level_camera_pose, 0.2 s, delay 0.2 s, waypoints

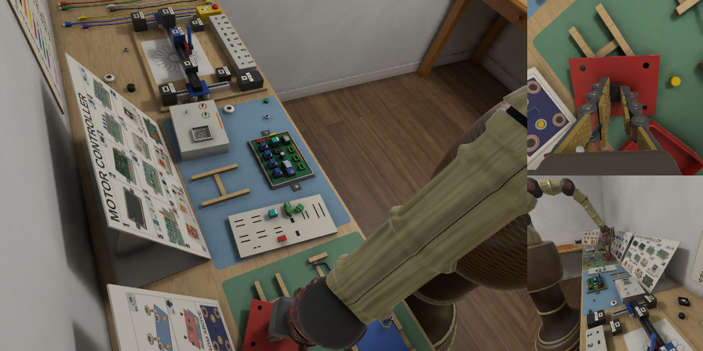R 106 711 160, -7 99 14, 98 10 -16, 13. Base. Camera 755, 8 81 58, 99 -10 0
R526678290493599514598510484013 B500500500

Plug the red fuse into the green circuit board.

R526673294492599511600508495007
